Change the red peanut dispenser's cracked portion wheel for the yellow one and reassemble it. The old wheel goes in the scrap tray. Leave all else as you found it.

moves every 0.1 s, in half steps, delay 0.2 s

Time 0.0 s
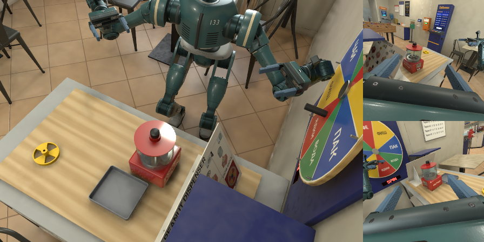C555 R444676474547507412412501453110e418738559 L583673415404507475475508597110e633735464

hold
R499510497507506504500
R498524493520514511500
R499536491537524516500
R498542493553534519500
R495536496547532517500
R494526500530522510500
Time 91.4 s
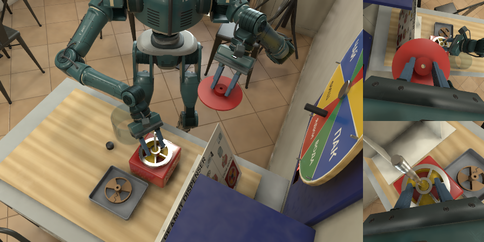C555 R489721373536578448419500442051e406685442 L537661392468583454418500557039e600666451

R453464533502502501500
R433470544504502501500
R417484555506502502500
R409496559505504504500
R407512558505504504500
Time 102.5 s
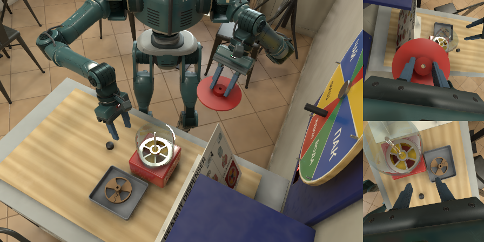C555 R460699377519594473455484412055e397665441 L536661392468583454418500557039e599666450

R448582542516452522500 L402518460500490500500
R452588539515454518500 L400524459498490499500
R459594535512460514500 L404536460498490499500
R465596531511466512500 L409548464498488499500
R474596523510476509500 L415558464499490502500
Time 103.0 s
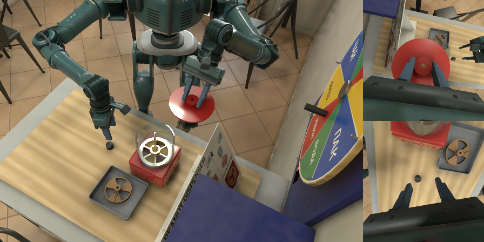C555 R447718388507599492499492400055e391670446 L513666382472583452414500551039e581663440

R481590515506484506500 L421564466499490502500
R491570508503490503500 L433564472
R496548505 L450558480498494499500
R499522502 L472544489
R500506500 L490530497
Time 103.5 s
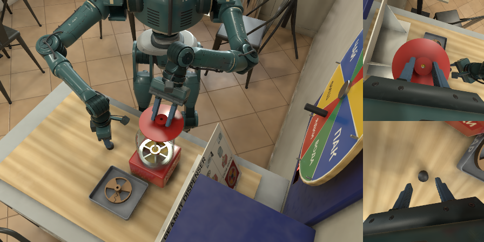C555 R440741393500600500520500402055e391677449 L491681374476583450410500543039e563667436

L500524500
L502522501
L500522500
L500520500
L500512500
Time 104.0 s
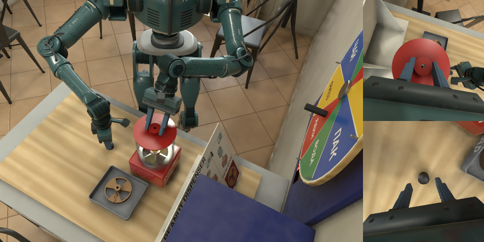C555 R440744393500600500520500402055e391679449 L487689372477583449409500542039e561671436

hold
L500500500
hold
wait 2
L502516501
L502532501
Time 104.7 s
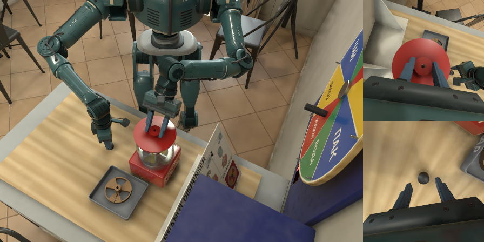C555 R440744393500600500520500402055e391679449 L487692372477583449409500542039e561672437

L502536501
L500532500
L500518500
hold
hold
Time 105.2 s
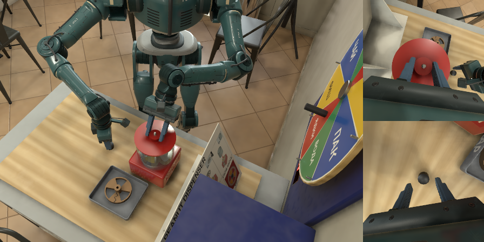C555 R440744393500600500520500402055e391679449 L487699372477583449409500542039e562676438

hold
R500518500 L502500501
R500534500 L500500500500500500513
R500538500
R500532500
R500528500 L500498500
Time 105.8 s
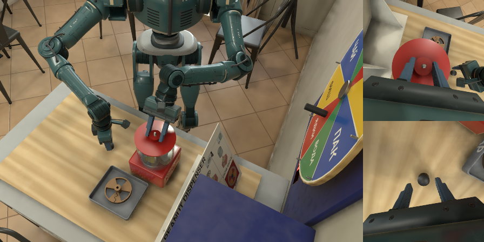C555 R440748393501600500520500402055e392680449 L487700372477583449409500542043e562676438

R500524500500500500460 L502496501
R500512500500500500460 L506478508
R500504500500500500460 L509460518e507490498
R500500500500500500460 L511448525
L516448528
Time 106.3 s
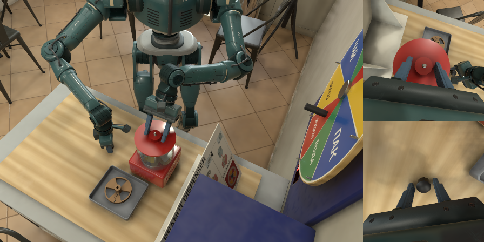C555 R440754393500600500520500402040e393683449 L488698373477583449409500542052e563675438

L532450538
L551452550500502500500
L562452560
L569450565502502501500
L569450567502502501500
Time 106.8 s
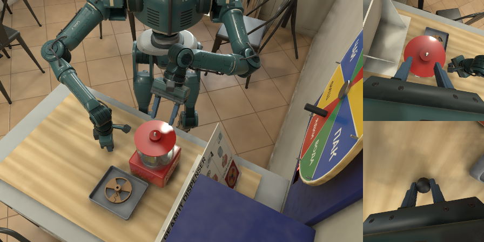C555 R440754393500600500521500402031e393683449 L495685382476583449409500542052e570672438

L569450567500504500500
L568452562e567472526
L564456556e570454529
L548466545e562452529
L532478531
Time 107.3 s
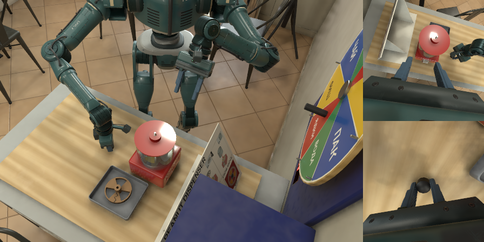C555 R440754393500600500520500402031e393683449 L513671399475582449410500544052e588668444

L514488515
L504496506
hold
hold
hold
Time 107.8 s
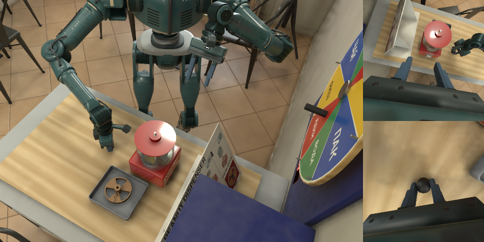C555 R440754393500600500520500402031e393683449 L521666406475582449410500545052e597662448

hold
L501502498
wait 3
R501476498
R501450498
R503420497498496499500
R507404498500494500500
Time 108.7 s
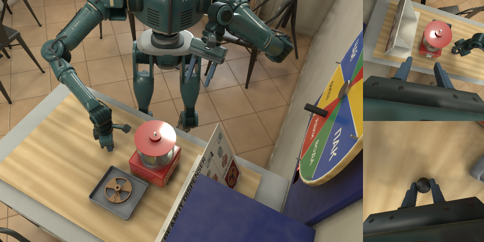C555 R440753393500600500521500402031e393682449 L521666406475582449410500545052e597662448

R515390494500488500500
R522388490502482501500
R532390487502476501500e519450473
R539392483500470500500
R546396481500462500500
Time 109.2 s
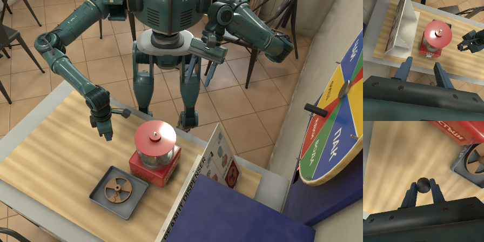C555 R443727392501600499529499404031e392672447 L521666406475582449410500545052e597662448

R554402477500456500500
R558414477500452500500
R561424475500452500500
R561434475500452500500
R560444477500450500500
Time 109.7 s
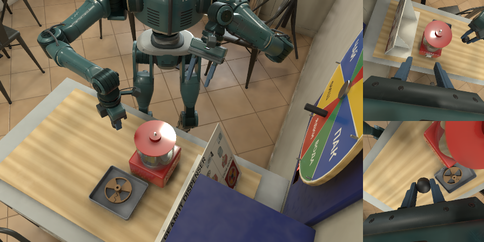C555 R456701387501600500561499420031e402660438 L521666406475582449410500545052e597662448

R560458477500450500500
R558468477500452500500
R559478475500452500500
R561486475498450499500
R560496477498450499500
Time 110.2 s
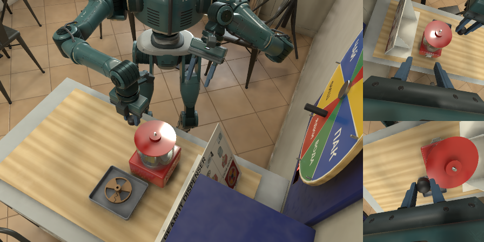C555 R471687381500600501589500455031e420652431 L521666406475582449410500545052e597662448

R557502479498452499500
R549510480500460500500
R538516485500470500500
R521520492500482500500
R508520496 L498500499
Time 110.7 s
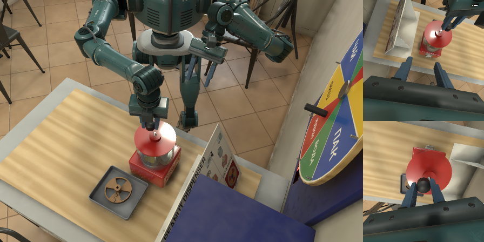C555 R486686375500600501600500496031e438649429 L521666406475582449410500545052e597662448

R501514498
hold
hold
hold
R500508500
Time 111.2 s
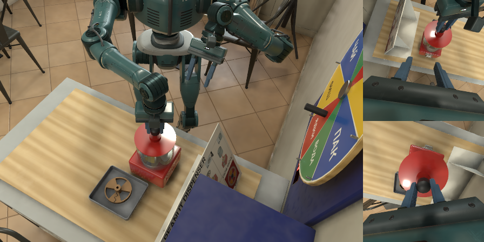C555 R489690373500600501600500504031e441650429 L521666406475582449410500545052e596662448

R500516500
R500520500
R500518500
R502512501
hold
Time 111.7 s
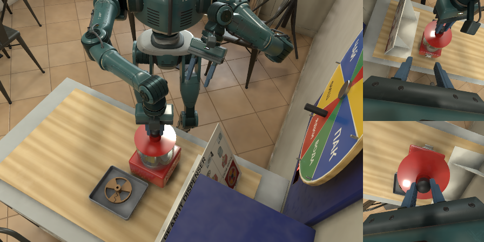C555 R489693373500600500600500504031e441652429 L521666406475582449410500545052e596662448

R502502501
hold
R502502501500506500500
R502502501500548500500
R502502501498594499500
R502502501498618499500
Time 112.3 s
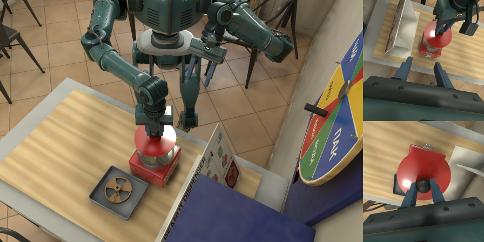C555 R489694373500600500600500502031e440652429 L521666406475582449410500545052e596662448

R502502501500624500500
R502502501500624500500
R502502501500622500500
R502502501500622500500
R502502501499624502500
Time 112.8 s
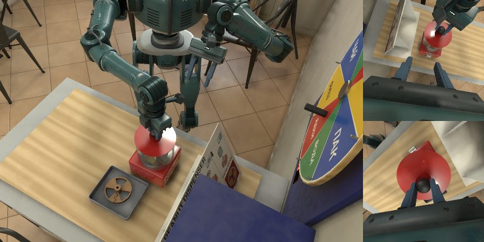C555 R489694373500600500556500417031e440653428 L521666406475582449410500545052e596662448

R502502501499624502500
R502502501499622502500
R502502501499622502500
R502502501499624502500
R502502501499624502500e504508499
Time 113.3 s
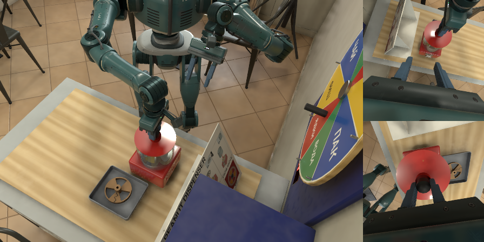C555 R489694373500600500451500413031e440653428 L521666406475582449410500545052e596662448

R502502501499622502500
R502502501499622502500
R502502501499622502500
R502502501499622502500
R502502501501624503500
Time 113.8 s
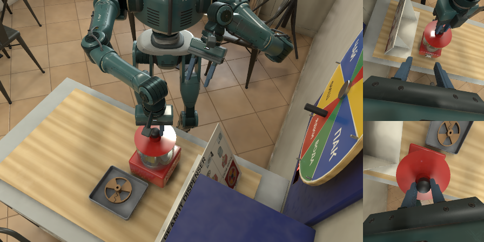C555 R489694373500600500400500506031e440654428 L521666406475582449410500545052e597662448

R502502501501624503500
R502502501501622503500
R502502501501622503500
R502502501501614503500
R502502501502574501500
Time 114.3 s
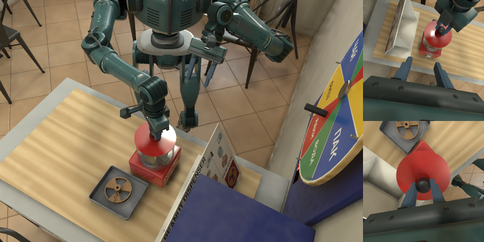C555 R489694373501600500461501592031e440655428 L521666406475582449410500545052e597662448

R502502501502530501500
hold
hold
R502502501502498501511
hold
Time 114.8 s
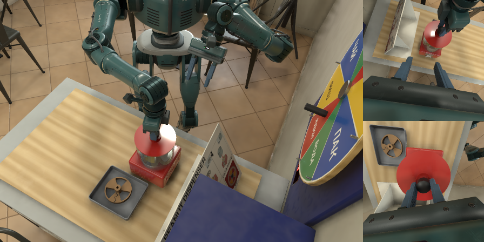C555 R489694373500600500516500599031e441656428 L521666406475582449410500545052e597662448

hold
hold
R500500500500492500500
R500500500500450500500
R500500500501406498500
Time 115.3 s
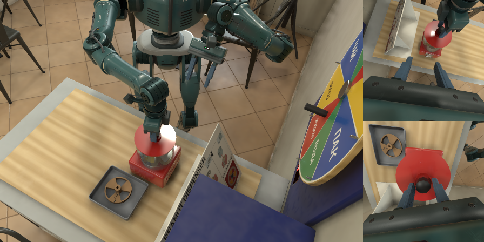C555 R489695373500600501515499599042e441656428 L521666406475582449410500545052e597662448

R500498500501382498500
R500500500500378500500e503502499
R500500500500378500500
R500502500501376498500
R498500499501376498500
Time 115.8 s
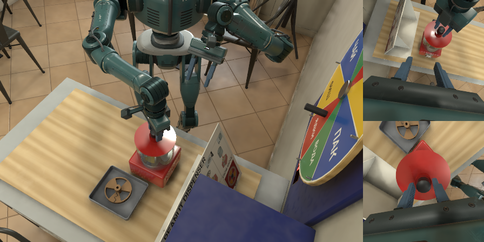C555 R489694373500600500441500581042e441655428 L521666406475582449410500545052e597662448

R498500499500378500500
R500500500500378500500
R502500501500376500500
R500500500501378498500
R500498500501378498500
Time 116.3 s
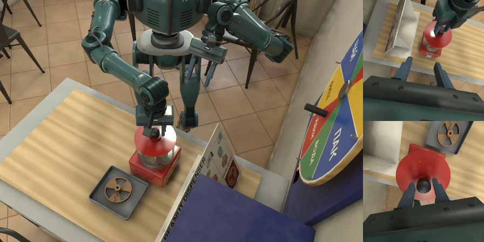C555 R489695373499600500402499482042e441654428 L521666406475582449410500545052e596662448

R500500500501378498500
R500500500500376500500
R500500500500376500500
R500500500500378500500
R500500500501378498500
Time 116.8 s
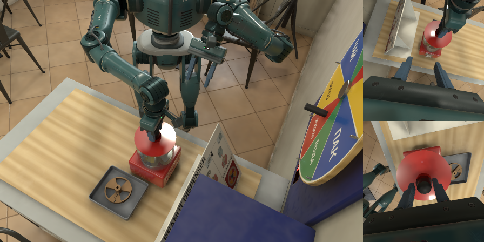C555 R489695373500600500473500404042e440653428 L521666406475582449410500545052e596662448

R500500500501378498500
R500500500500378500500
R500500500500378500500
R500500500500376500500
R501500498500384500460
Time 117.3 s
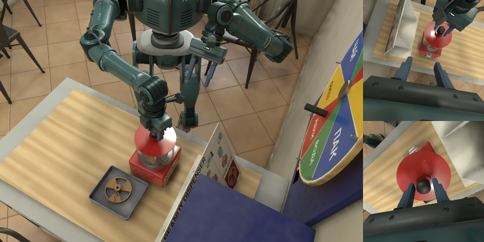C555 R489695373501600500574499433042e439653429 L521666406475582449410500545052e596662448

R500500500502426501460
R500500500502472501461
hold
R502500501500508500500
R502500501500550500500
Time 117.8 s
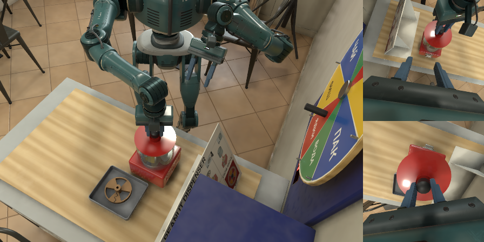C555 R489695373500600500600500504031e440652429 L521666406475582449410500545052e596662448

R502500501500596500500
R502500501500618500500
R502500501500622500500e497510501
R502500501499622502500
R502500501499622502500
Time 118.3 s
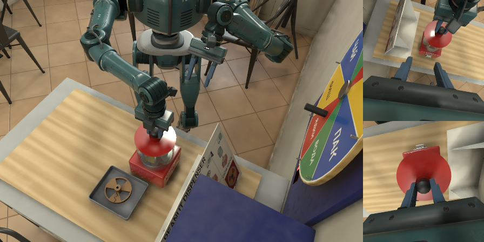C555 R489695373500600500587500450031e440652429 L521666406475582449410500545052e596662448

R502500501499624502500
R502500501499624502500
R502500501499622502500
R502500501499622502500
R502500501499624502500
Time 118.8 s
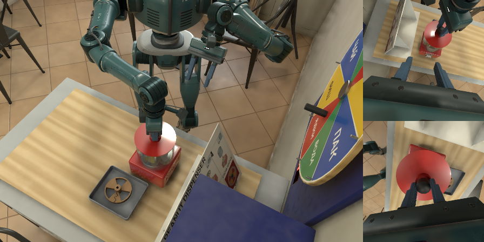C555 R489695373501600500493500400031e440654428 L521666406475582449410500545052e596662448

R502500501499624502500
R502500501499622502500
R502500501499622502500
R502500501499622502500
R502500501501622503500
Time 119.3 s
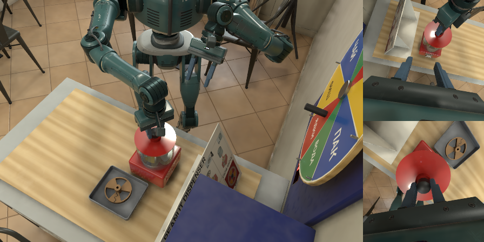C555 R489695373500600500407500462031e440654428 L521666406475582449410500545052e596662448

R502500501501622503500
R502500501501624503500e508510501
R502500501501624503500
R502500501501622503500
R502500501501622503500
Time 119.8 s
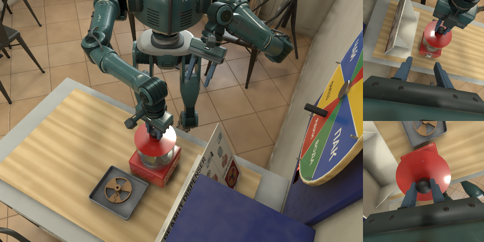C555 R489695373501600500425500566031e440655428 L521666406475582449410500545052e596662448

R502500501501614503500
R502500501501574503500
hold
R504500501502506501500
hold
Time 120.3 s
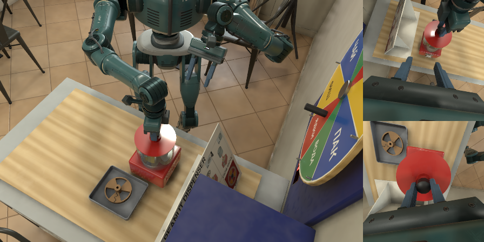C555 R489695373500600500513500599031e441657428 L521666406475582449410500545052e596662448

hold
R502500501502498501511
hold
hold
hold
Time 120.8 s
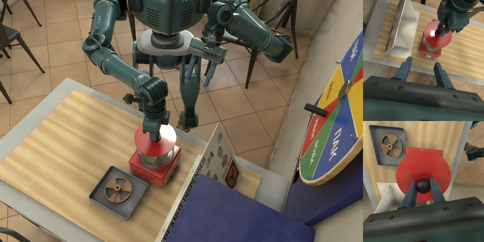C555 R489695373500600500516500599036e441657428 L521666406475582449410500545052e596662448

R500500500500492500500
R500500500500450500500
R500500500500404500500
R500500500500382500500
R500500500501378498500
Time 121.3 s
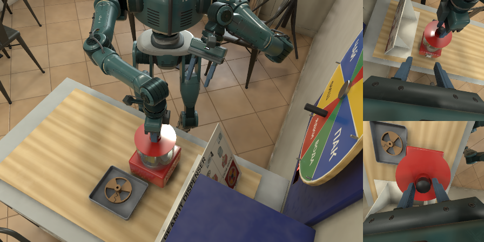C555 R489695373500600500501500600042e442656428 L521666406475582449410500545052e596662448

R500500500501378498500
R498500499500378500500
R500500500500376500500
R500500500500376500500
R500500500500378500500
